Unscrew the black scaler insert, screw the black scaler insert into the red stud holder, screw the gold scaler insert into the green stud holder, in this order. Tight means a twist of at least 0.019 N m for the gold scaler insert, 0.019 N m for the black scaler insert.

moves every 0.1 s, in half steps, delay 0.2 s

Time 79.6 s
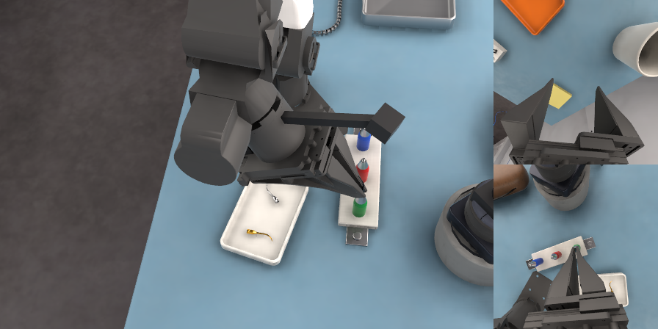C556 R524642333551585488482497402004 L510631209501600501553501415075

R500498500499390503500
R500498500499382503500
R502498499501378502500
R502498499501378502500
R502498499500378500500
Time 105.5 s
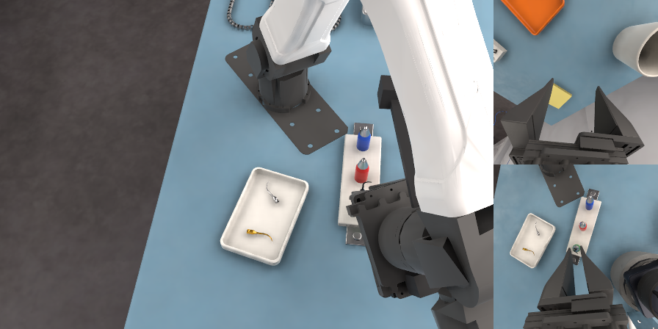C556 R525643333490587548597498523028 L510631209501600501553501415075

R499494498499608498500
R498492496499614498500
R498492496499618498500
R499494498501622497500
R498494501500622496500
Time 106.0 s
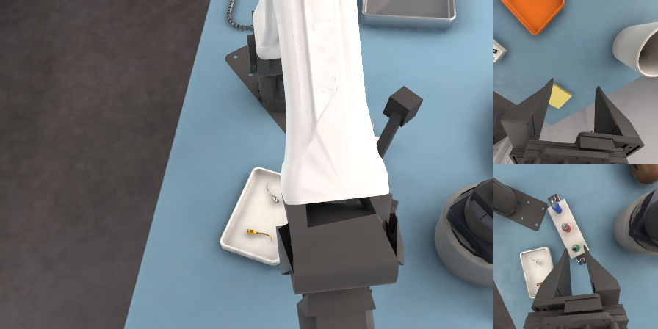C556 R525643332530587540582498443028 L510631209501600501553501415075

R500496500500618496500
R500496500500612496500
R501498502500602496490
R502498504500590496500
R503500505501576497500
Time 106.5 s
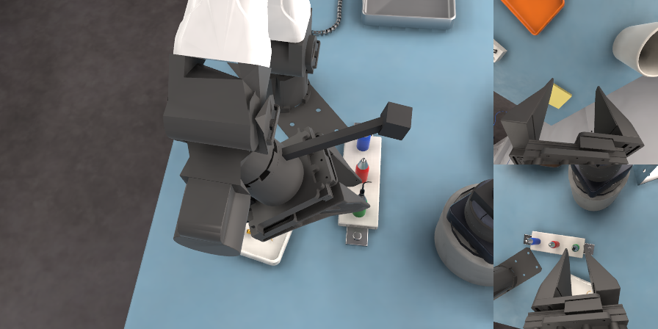C556 R524642332551586499501498400028 L510631209501600501553501415075

R502502504501548497500
R499502503501522497500
hold
R502504504
hold
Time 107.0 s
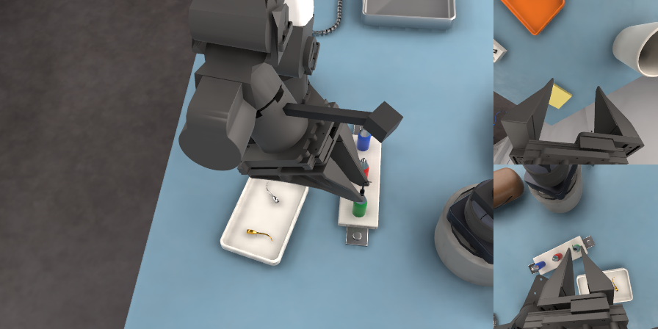C556 R524641332547586477460498409018 L510631209501600501553501415075

hold
hold
R500502500499502498482
hold
hold
hold
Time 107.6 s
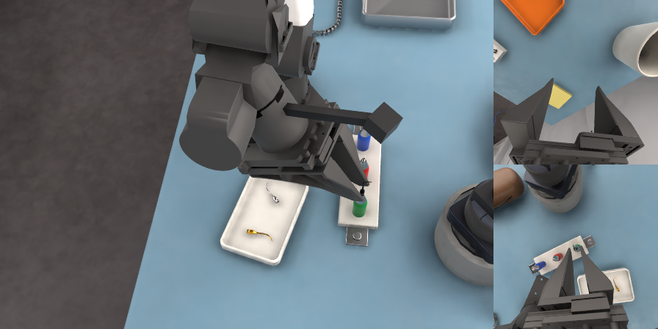C556 R524642333547585477460498409004 L510631209501600501553501415075

R501500502499486498500
R500498500499460498500
R502496499500430500500
R503498501501410502500
R502498499499398503500
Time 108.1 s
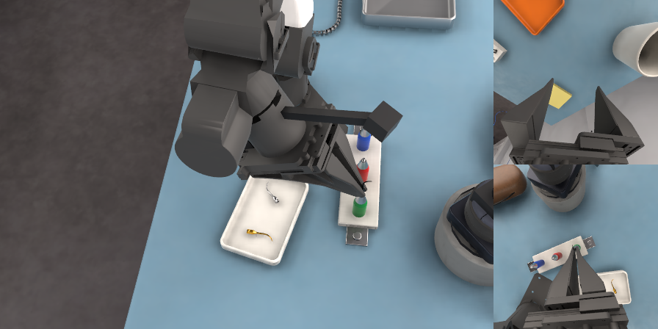C556 R524642333550585485475498403004 L510631209501600501553501415075

R502498499497388503500
R503498497498382501500
R504498498498380501500
R504500498500378500500
R504500498498380501500
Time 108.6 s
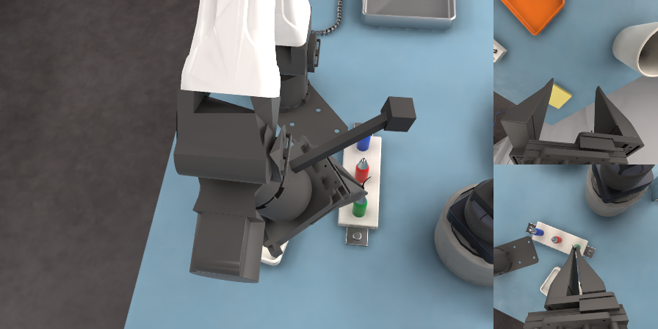C556 R524642333543586527557497418004 L510631209501600501553501415075

R504500498500384500500
R504500500500392500500
R504500500500400500500
R504500500500412500500
R504500498500434500500
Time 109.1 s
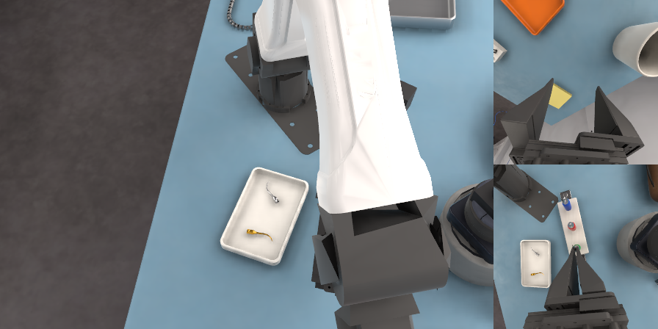C556 R525642333503587549600497498004 L510631209501600501553501415075

R504500498502464499500
R504500500502504499524
R504502500502544499500
R504502498502576499500
R501502497502594499500
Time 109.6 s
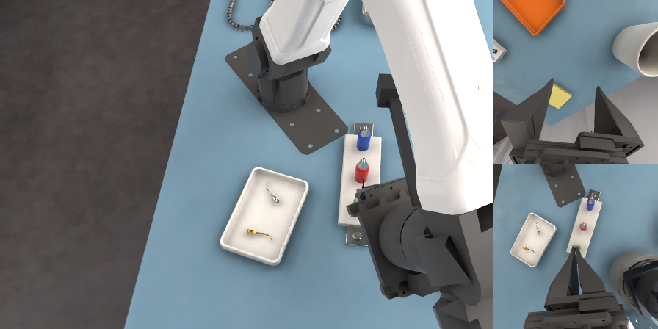C556 R525642333488587547596498528021 L510631209501600501553501415075

R499498498499604498500
R499492498499610498500
R498492496499616498500
R498494496501620497500
R499496498500622496500
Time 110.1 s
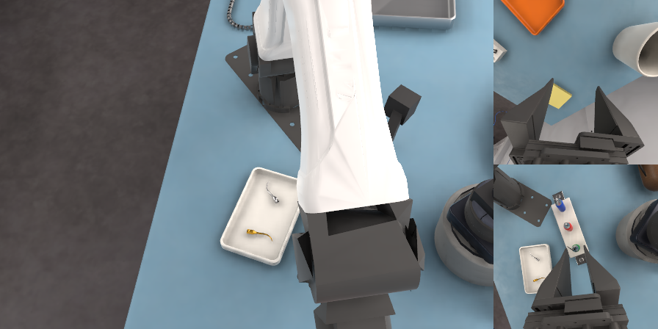C556 R525643332526587543587498451028 L510631209501600501553501415075

R500496500500620496500
R501496502500614496500
R501496502500606496500
R502498504500598496490
R503502507501586497500
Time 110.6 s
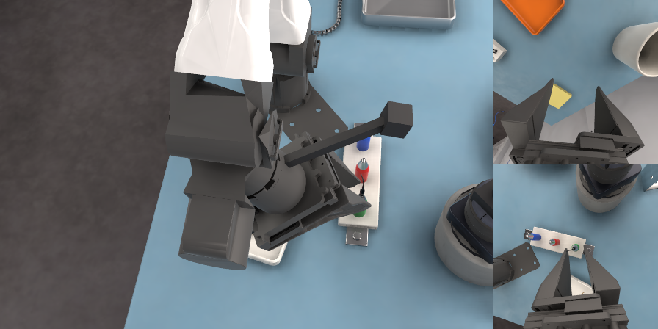C556 R524642332551586503511498401028 L510631209501600501553501415075

R503504507501562497500
hold
R501504502501512497500
hold
hold
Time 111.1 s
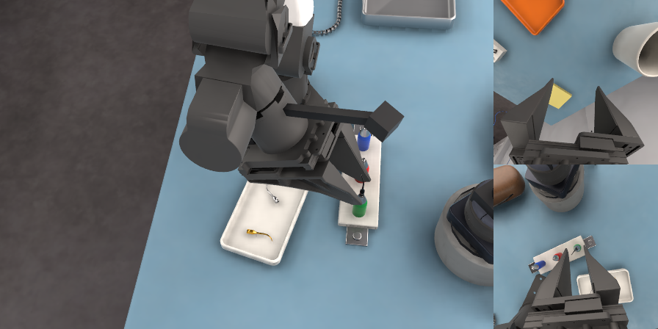C556 R524642333547586478460498408027 L510631209501600501553501415075

hold
hold
hold
R503502501501502497482
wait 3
R503502503501486497500
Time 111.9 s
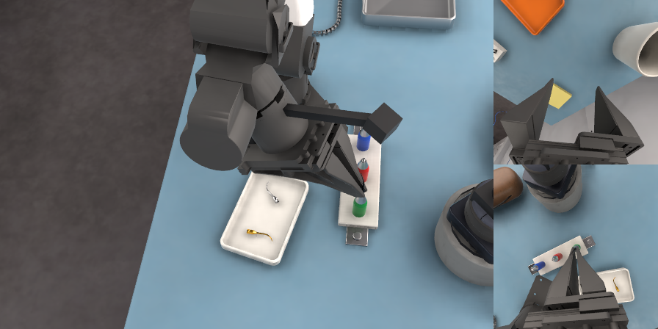C556 R524642333547586477460498409004 L510631209501600501553501415075

R500500500499458498500
R502500499500430500500
R503500501500410500500
R503502501501398502500
R504502498499388503500
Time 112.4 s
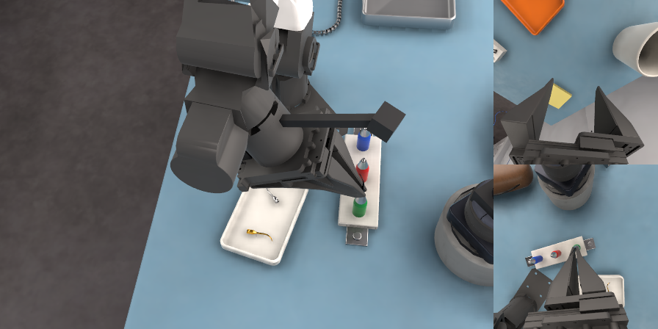C556 R524642333552585496496498400004 L510631209501600501553501415075

R504502498499382503500
R504502498500378500500
R504504498500378500500
R504504498500378500500
R504504498500384500500
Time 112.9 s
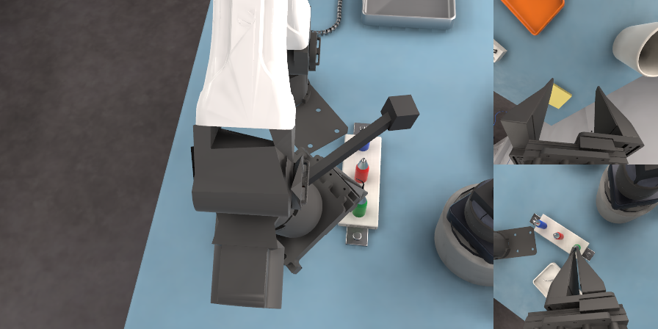C556 R525643333536586535572497431004 L510631209501600501553501415075

R504504500500392500500
R504504500500400500500
R504504500500410500500
R504504500500434500500
R504504500502464499500
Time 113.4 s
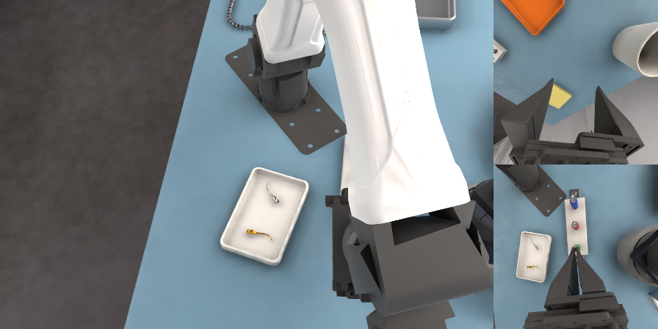C556 R525643333496587549599498513004 L510631209501600501553501415075

R504504500502504499524
R504504500502544499500
R504502500502576499500
R499502498502592499500
R499498498499602498500
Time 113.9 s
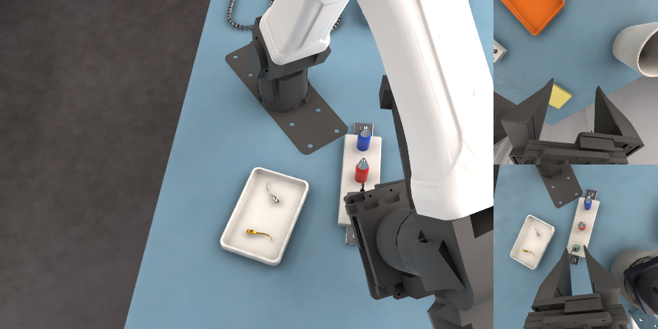C556 R525643333493587549599498517028 L510631209501600501553501415075

R500494496499610498500
R501492497499618498500
R498492496499622498500
R497492499501622497500
R497492499500620496500
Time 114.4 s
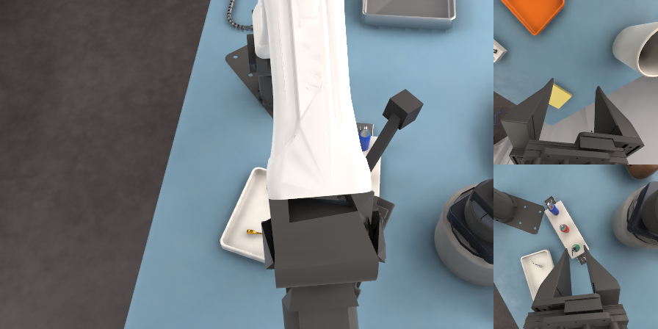C556 R525643332534586538576498436028 L510631209501600501553501415075

R500494500500614496500
R501496502500608496500
R501498502500596496490
R503500505501584497500
R504500505501560497500
